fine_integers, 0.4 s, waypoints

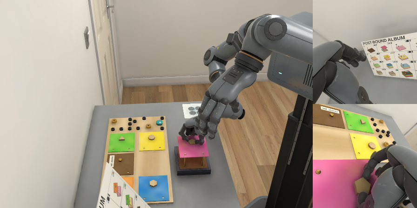R 380 -258 943, 10 8 -99, 27 -96 -5, 13, tips 17 24 108, 25 63 109, 6 45 65, -13 42 58. L 604 59 1367, 0 0 -100, -100 0 0, 96, tips 17 13 122, 29 -106 123, 6 -107 125, -18 -107 121. Base. Camera 1103 477 1858, -49 -66 -58, -79 61 -3
37962,-25767,94265,-30462,-4074,-1688,1349,1727,2369,10799,2539,6272,10897,560,4463,6522,-1345,4205,5829,60379,5944,136689,22215,-22212,-7,9600,1686,1264,12196,2906,-10597,12349,560,-10689,12459,-1799,-10703,12099,0,0,0

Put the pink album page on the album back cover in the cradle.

37990,-25794,93755,-30459,-4075,-1692,988,1800,2515,10729,2541,5819,10656,560,4461,6532,-1358,4202,5838,60364,5954,136696,22220,-22211,1,9600,1685,1264,12196,2906,-10597,12349,560,-10689,12459,-1799,-10703,12099,-2,0,0
